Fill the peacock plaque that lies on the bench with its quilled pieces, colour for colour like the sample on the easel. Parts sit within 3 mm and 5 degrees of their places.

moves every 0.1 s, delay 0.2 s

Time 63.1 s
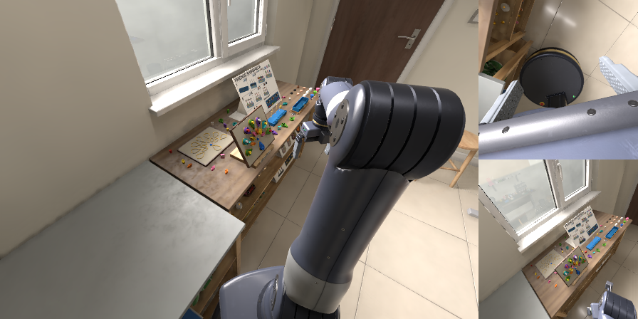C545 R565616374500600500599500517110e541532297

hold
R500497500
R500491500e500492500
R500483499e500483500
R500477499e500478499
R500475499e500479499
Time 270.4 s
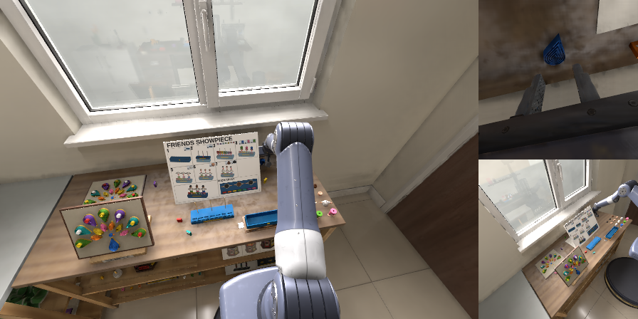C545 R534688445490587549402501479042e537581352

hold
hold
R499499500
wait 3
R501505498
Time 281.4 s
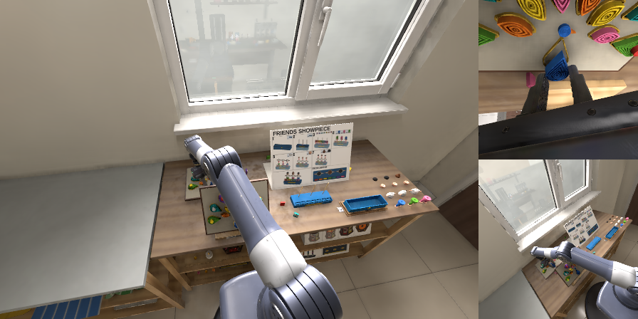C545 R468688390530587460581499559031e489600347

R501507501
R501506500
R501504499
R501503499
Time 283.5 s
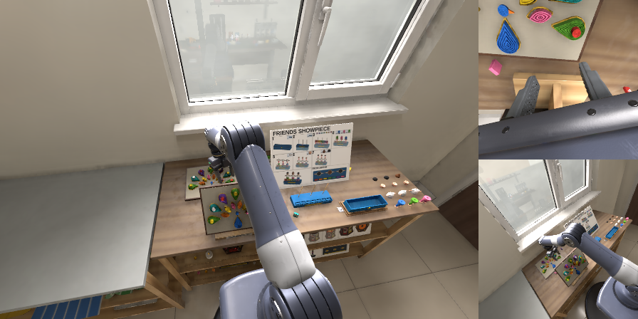C545 R492673395516596477582500557060e509568341

R518491504504500503500
R511494502502500501500
R504498500501500500500
hold
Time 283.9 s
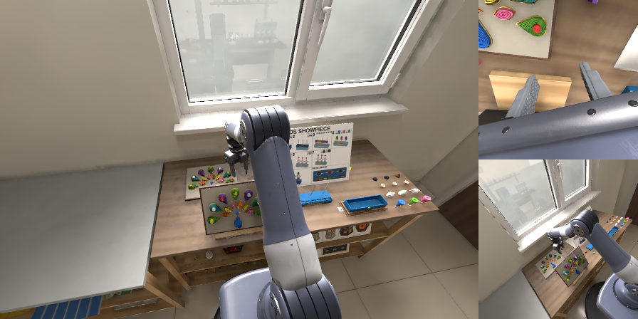C545 R503668398509599487582500557060e515562338

hold
hold
hold
hold
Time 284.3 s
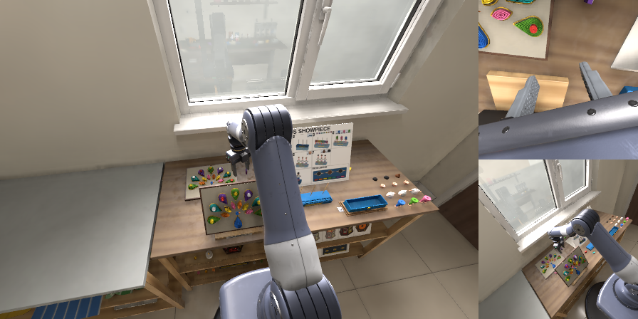C545 R504668398509599487582500557060e516561338

hold
R501499499
hold
hold
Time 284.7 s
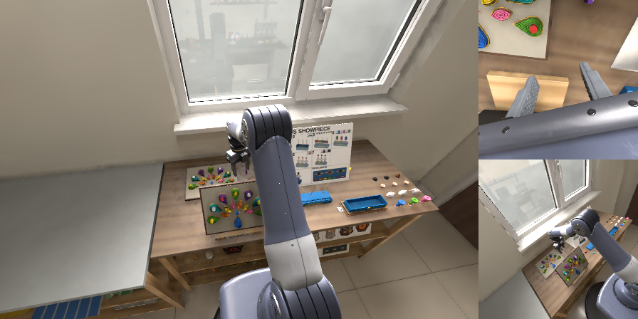C545 R504668398509599487582500557060e515561338

hold
hold
hold
hold
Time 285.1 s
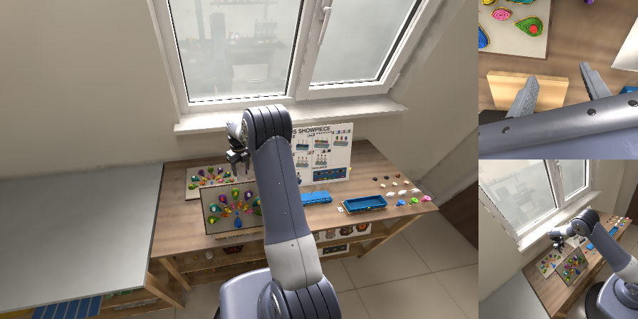C545 R504668398509599487582500557060e516561338

done
